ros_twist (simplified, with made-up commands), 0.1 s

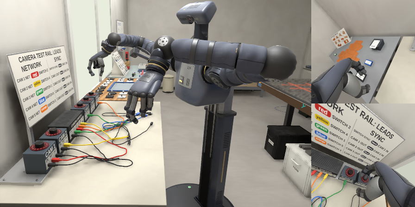R 497 -360 297, 4 6 -100, 82 -58 0, 33, tips 15 23 124, 24 71 125, 7 71 125, -10 40 66, -21 39 60. L 500 360 298, 4 -6 -100, -82 -58 0, 34, tips 15 -23 124, 24 -71 125, 7 -72 125, -10 -40 66, -22 -39 60. Base. Camera 712 960 544, -39 -87 -31, -92 40 1

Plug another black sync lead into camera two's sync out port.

right_twist: {linear: {x: 0.000, y: 0.000, z: 0.000}, angular: {x: 0.00, y: 0.00, z: 0.00}}
right_gripper: {position: 0.034}
right_thumb: {thumb_x: 0.000, thumb_y: 0.000, thumb_z: 0.000}
right_index: {index_x: 0.000, index_y: 0.000, index_z: 0.000}
right_middle: {middle_x: 0.000, middle_y: 0.000, middle_z: 0.000}
right_ring: {ring_x: 0.000, ring_y: 0.000, ring_z: 0.000}
right_little: {little_x: 0.000, little_y: 0.000, little_z: 0.000}
left_twist: {linear: {x: 0.000, y: 0.000, z: 0.000}, angular: {x: 0.00, y: 0.00, z: 0.00}}
left_gripper: {position: 0.034}
left_thumb: {thumb_x: 0.000, thumb_y: 0.000, thumb_z: 0.000}
left_index: {index_x: 0.000, index_y: 0.000, index_z: 0.000}
left_middle: {middle_x: 0.000, middle_y: 0.000, middle_z: 0.000}
left_ring: {ring_x: 0.000, ring_y: 0.000, ring_z: 0.000}
left_little: {little_x: 0.000, little_y: 0.000, little_z: 0.000}
cmd_vel: {linear: {x: 0.000, y: 0.000}, angular: {z: -0.54}}
